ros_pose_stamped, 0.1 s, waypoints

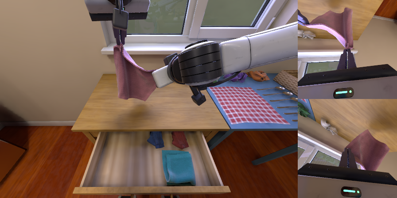R 529 -63 1054, 82 9 -57, -30 91 -28, 3. L 555 101 1176, 66 24 -71, -33 94 1, 5. Base. Head 0 45. Camera 151 0 1286, 71 0 -71, 0 -100 0
right_pose: {position: {x: 0.5289, y: -0.0627, z: 1.0544}, orientation: {x: -0.203, y: 0.862, z: -0.055, w: 0.461}}
right_gripper: {position: 0.0028}
left_pose: {position: {x: 0.5554, y: 0.1007, z: 1.1764}, orientation: {x: -0.151, y: 0.913, z: 0.069, w: 0.373}}
left_gripper: {position: 0.0045}
base: {forward: 0.0000, left: 0.0000, turn_left: 0.000}
head: {pan: -0.001, tilt: 0.786}

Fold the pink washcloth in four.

right_pose: {position: {x: 0.5159, y: -0.0785, z: 1.0711}, orientation: {x: -0.255, y: 0.861, z: -0.060, w: 0.436}}
right_gripper: {position: 0.0002}
left_pose: {position: {x: 0.5358, y: 0.1043, z: 1.1652}, orientation: {x: -0.148, y: 0.915, z: 0.067, w: 0.370}}
left_gripper: {position: 0.0059}
base: {forward: -0.0002, left: 0.0000, turn_left: 0.000}
head: {pan: -0.001, tilt: 0.791}
